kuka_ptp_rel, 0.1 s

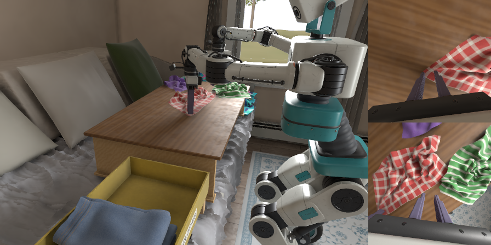R joints 105 51 -95 97 -79 95 -87, 476 -266 850, 0 1 -100, -73 -69 0, 30. L joints 89 3 -86 62 87 -93 81, 532 -7 775, 0 0 -100, 38 -93 0, 30. Torso joints 200. Base. Camera 193 1060 1184, 30 -87 -39, -94 -33 2

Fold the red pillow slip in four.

; hold
